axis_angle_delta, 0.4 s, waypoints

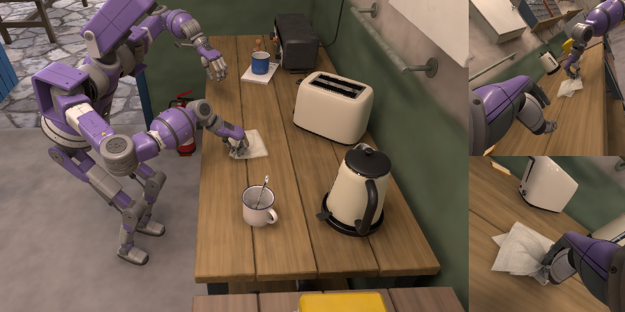R 592 -27 883, 5 4 -100, 93 36 6, 6, tips 16 39 123, 21 59 125, 4 62 124, -12 60 122. L 420 241 1007, 30 -17 -94, -82 47 -34, 36, tips 15 -21 124, 21 -72 125, 4 -72 125, -12 -72 122. Camera 905 -933 1691, -25 71 -66, 95 32 -2

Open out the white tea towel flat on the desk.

right position: 0.0 -0.2 -0.1; rotation: -0.95 -0.09 0.30 1.1; gripper: 3.7; thumb: -0.1 -1.8 0.2; index: 0.0 1.4 0.1; middle: 0.0 1.0 0.1; ring: 0.0 1.3 0.0
left position: 0.0 0.0 0.0; gripper: 3.6; thumb: 0.0 0.0 0.0; index: 0.0 0.0 0.0; ring: 0.0 0.1 0.0
